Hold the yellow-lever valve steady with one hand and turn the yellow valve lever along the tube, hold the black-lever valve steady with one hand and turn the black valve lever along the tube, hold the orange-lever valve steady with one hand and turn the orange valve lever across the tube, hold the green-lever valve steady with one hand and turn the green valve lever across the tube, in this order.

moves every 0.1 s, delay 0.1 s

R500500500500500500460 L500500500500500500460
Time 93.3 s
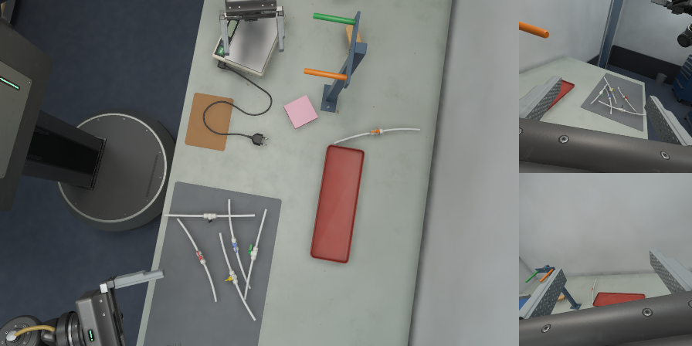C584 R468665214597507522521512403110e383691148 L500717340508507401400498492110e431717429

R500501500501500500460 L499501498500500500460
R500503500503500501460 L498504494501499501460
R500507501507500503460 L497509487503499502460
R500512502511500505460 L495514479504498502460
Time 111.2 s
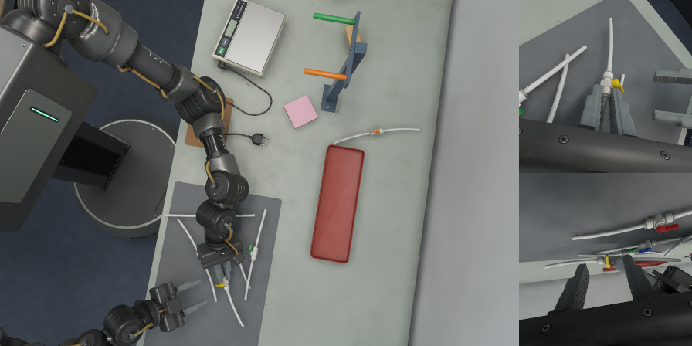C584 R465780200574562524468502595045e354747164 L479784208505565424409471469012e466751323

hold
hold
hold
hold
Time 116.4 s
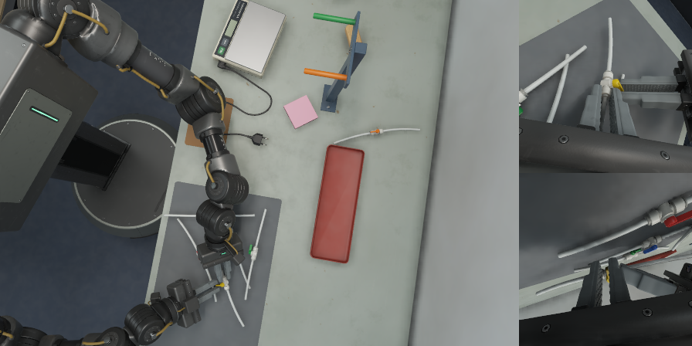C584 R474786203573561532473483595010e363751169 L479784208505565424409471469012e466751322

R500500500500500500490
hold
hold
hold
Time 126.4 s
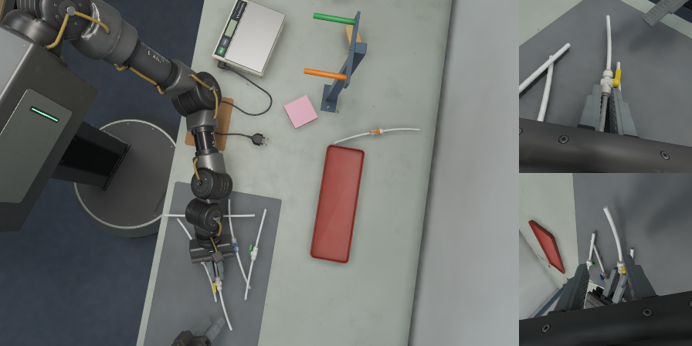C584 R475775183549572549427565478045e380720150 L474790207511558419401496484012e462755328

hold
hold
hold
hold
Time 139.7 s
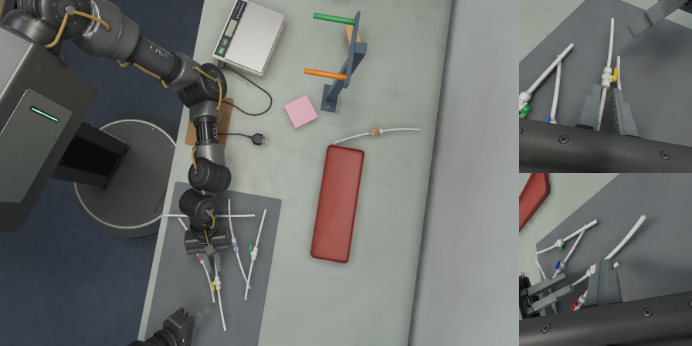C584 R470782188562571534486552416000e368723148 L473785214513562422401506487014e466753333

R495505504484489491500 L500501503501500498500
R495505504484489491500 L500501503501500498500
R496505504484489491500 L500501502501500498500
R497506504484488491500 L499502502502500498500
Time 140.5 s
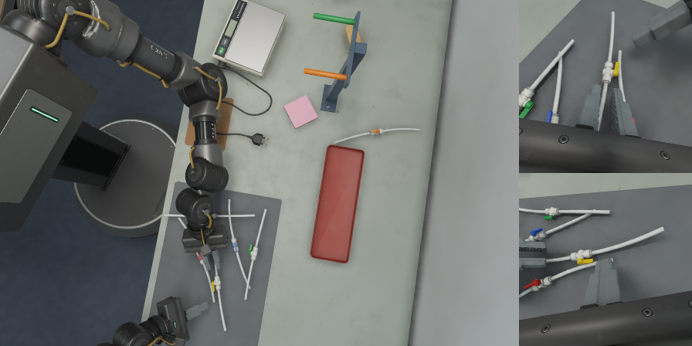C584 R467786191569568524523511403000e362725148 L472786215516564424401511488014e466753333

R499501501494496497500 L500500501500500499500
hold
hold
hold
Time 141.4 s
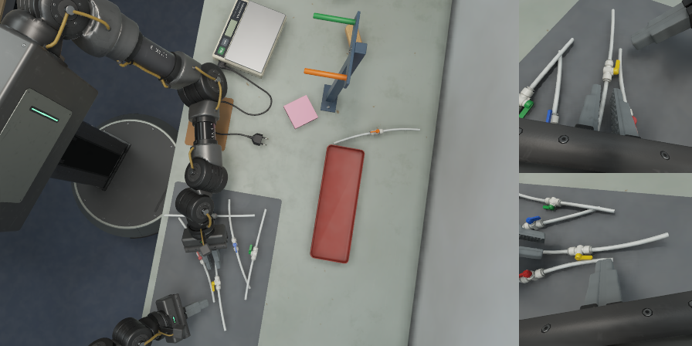C584 R467788191571567523530500405000e362727149 L472787215516564425401512488014e466753333

R505509503 L501511496
R505506502 L501510496
R503505501 L500507497
R502503501 L500504498
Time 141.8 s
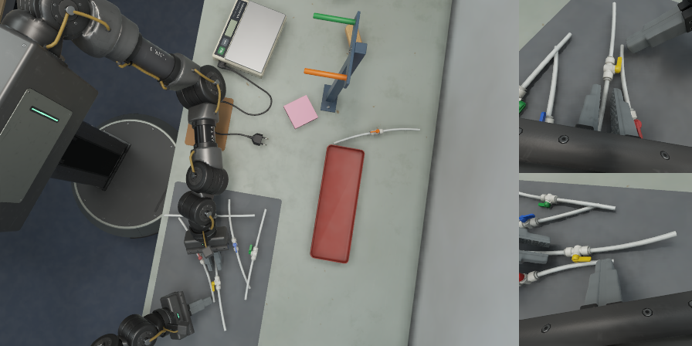C584 R469791192571567523530501405000e364728150 L473791214516564425401511489014e465754332

hold
hold
hold
L500500501500500500492
hold
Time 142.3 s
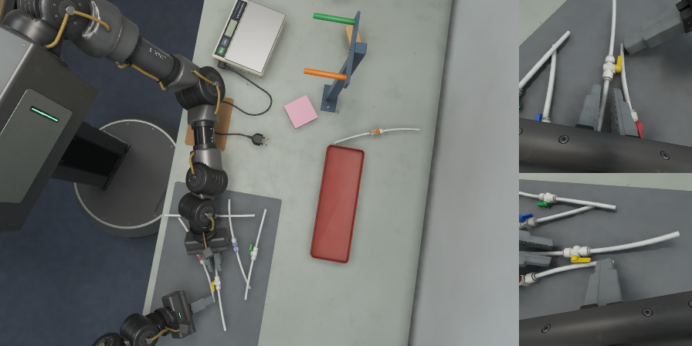C584 R469792193571567523530501405000e365729151 L472792213516564425401511488014e465754331

hold
hold
L500500500500499503500
L500499501500497506497e495503499
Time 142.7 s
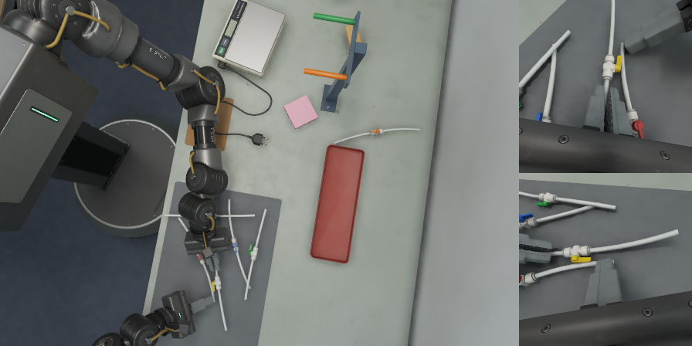C584 R469792192571567523530501405000e365729151 L473792213516564425401510488005e465754331

L501498501499495511500
L501499502498493514500
L501499502498491516507
R501500501 L501499503498491516500
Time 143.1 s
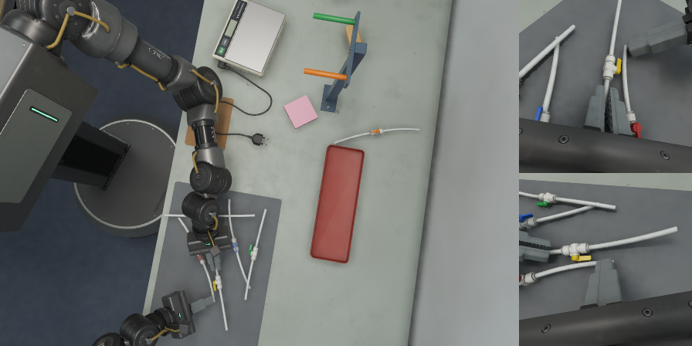C584 R469792192571567523530500405000e365729151 L473792214511565425402495481005e463755331

R503500501 L501498502498493514500
R504500502 L500499502499495511500
R505500502 L500500501499496507500
R505499502 L500500500500498504500
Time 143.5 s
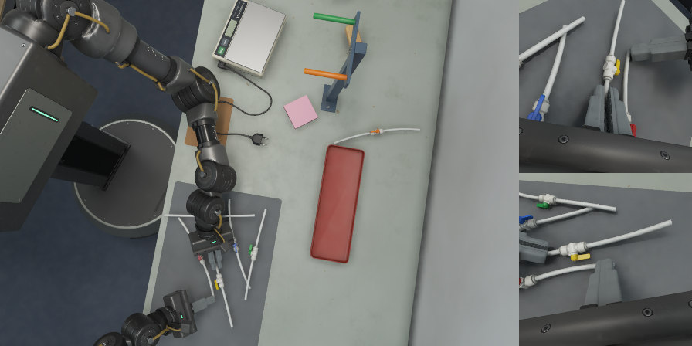C584 R470792193571567523530501405000e366729151 L473791215507565424407477472005e461756331

R505499503
R506499503
R507500503
R507500503
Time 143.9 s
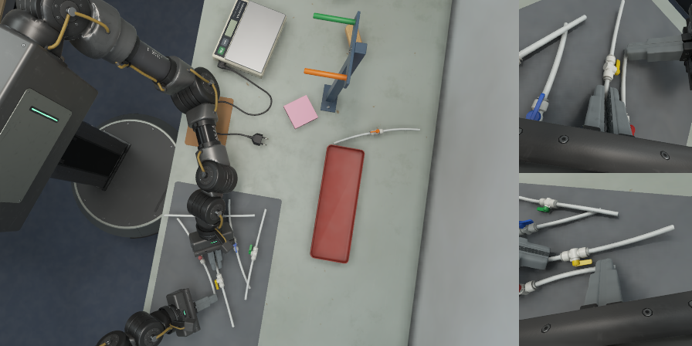C584 R473792194571567523530500405000e368729152 L473791215506565424407475471005e461756331

R506500503
R505500502
R504500502
R503500502
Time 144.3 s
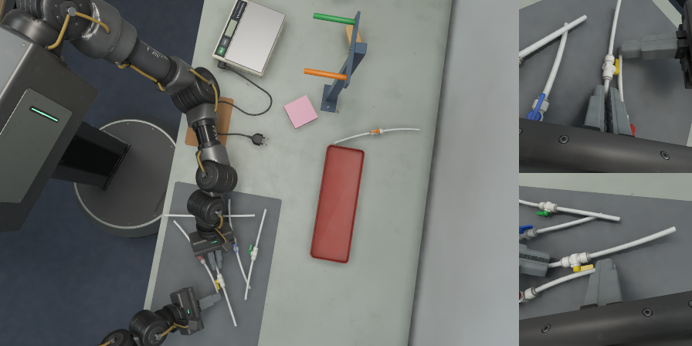C584 R475792195571567522530500405000e370730153 L473791215506565424407475471005e461756331

hold
hold
hold
L501500500
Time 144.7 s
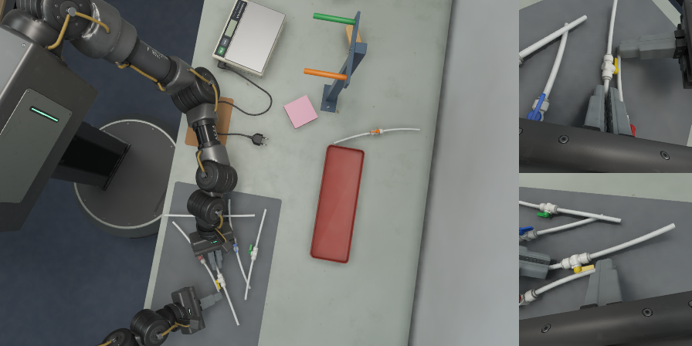C584 R475792195571567523530500405000e371730153 L473791215506565424407475471005e461756331

hold
L502501501
L501501501500500500510
L501501501499500500508
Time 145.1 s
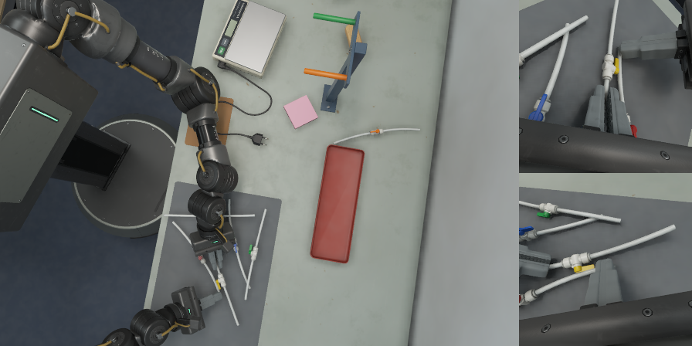C584 R476792195571567523530500405000e371730153 L474792215506565424407475471005e461756331

hold
hold
L500500500501500499500
L500497499501500498500
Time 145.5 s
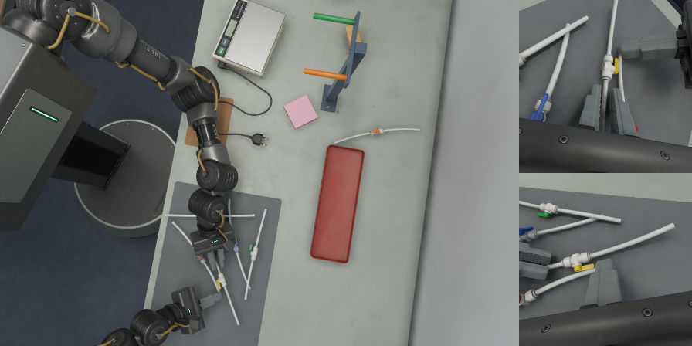C584 R475792195571567523530500405000e371730153 L474792215506564424407475471013e461757331

L501494498501499496505
L501492495502498491500
L501491493504497487500
L501493493504497486500
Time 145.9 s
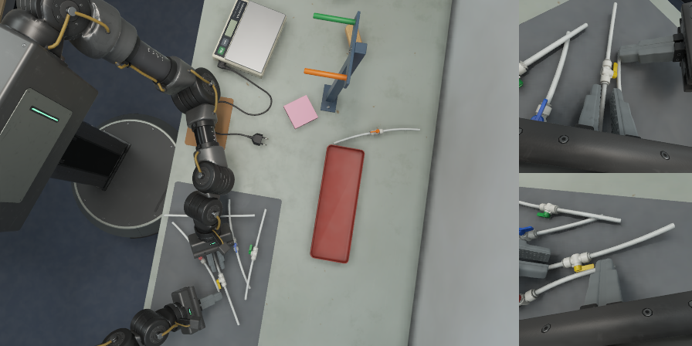C584 R476792195571567523530500405000e371730153 L474790214513565425406484469018e462756330

L501494494503497488500
L501496495503497489500
L501496495503497489500
L501497494503497489500
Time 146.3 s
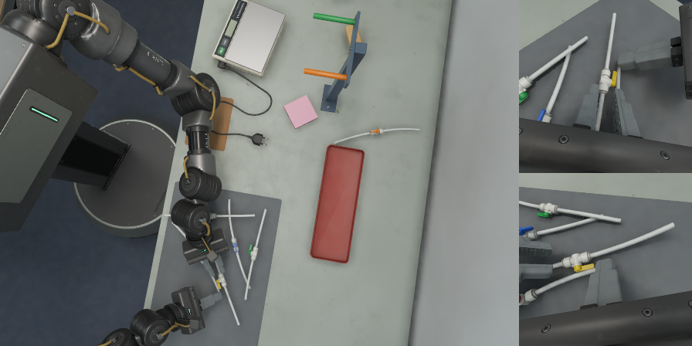C584 R476792195571567523530500405000e371730153 L475787211527566430406501465018e462755327

L501498494502498489500
L501499496502498492500
hold
hold
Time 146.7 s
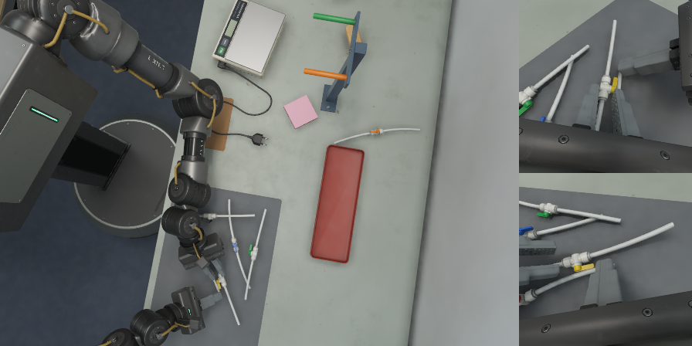C584 R475792195571567523530501405000e371730153 L475787209536564432408513463018e464753324

hold
hold
L501502500499501501500
L501505500e497504502
L502508499499501501500
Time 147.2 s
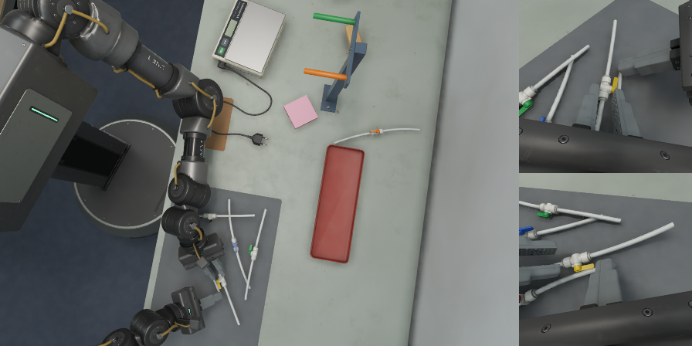C584 R475792195571567523530501405000e371730153 L475787209536564432408513463018e464753324

L502509498500501501500
L502508497
L501508497
L500506498
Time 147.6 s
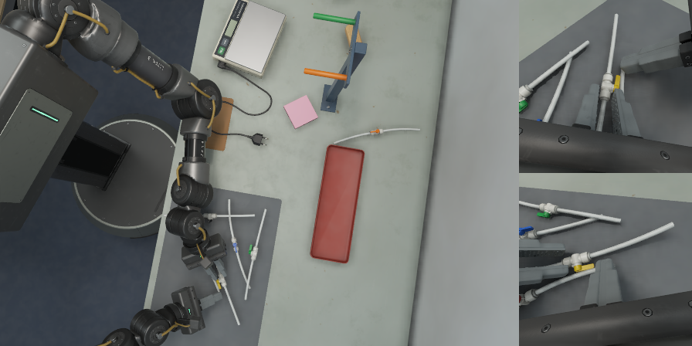C584 R476792195571567523530500405000e371730153 L476791208535564432408512464018e463754324

L500503499
hold
hold
L500500500500500500482
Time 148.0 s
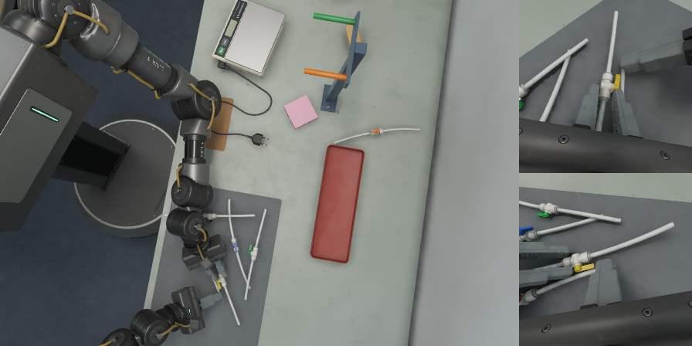C584 R476792195571567523530500405000e371730153 L476792208535564432407512464018e463754323

hold
hold
hold
L500500500499500501500
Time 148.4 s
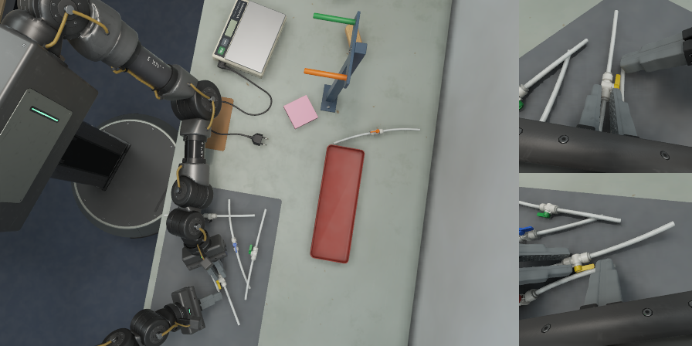C584 R476792195571567523530500405000e371730153 L476792208535564432407512464012e463754323

L500499500498500504500
L501498500497500509500
L500497500495500514500
L500497500494500517500
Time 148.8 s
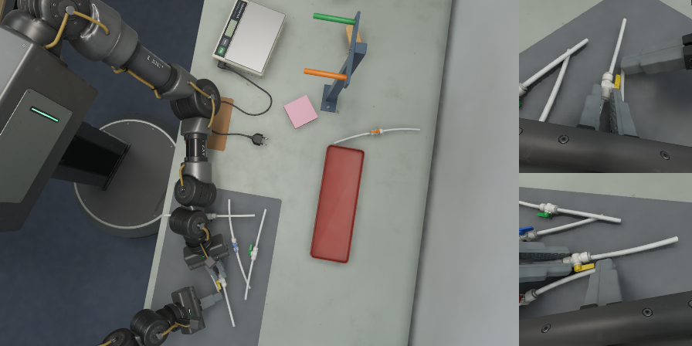C584 R476792195571567523530501405000e371730153 L476791208530564430407504464013e462755324

L499497500494500516500
L499498500495500514500
L499499499496500511500
L499499499497500511500
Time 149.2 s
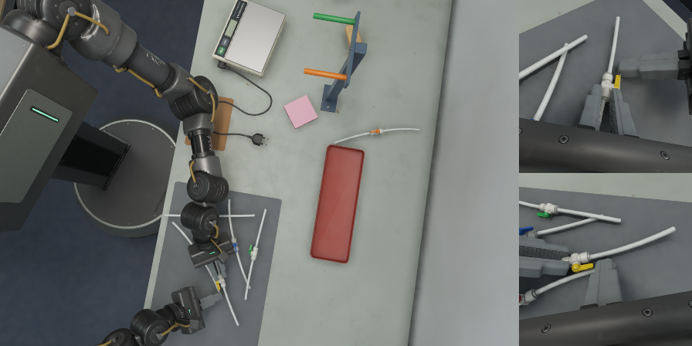C584 R476792195571567523530500405000e371730153 L476791208517564425408482464012e460756325

L498499499496499513500
L497499499495499516500
L497500499495499514500
L498500499497500510500
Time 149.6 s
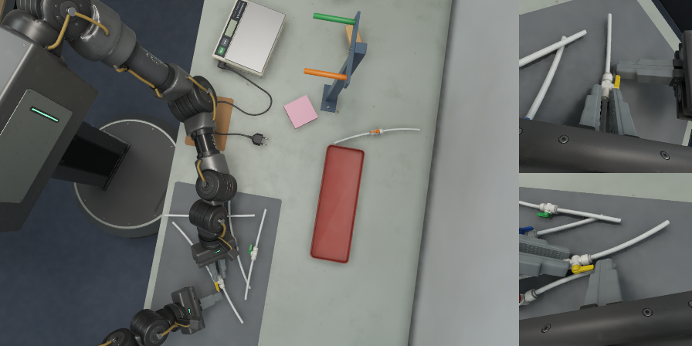C584 R476792195571567523530501405000e371730153 L475790207508562422413466464012e460757325

L499501500498500505500
L500500500499500502500
hold
hold
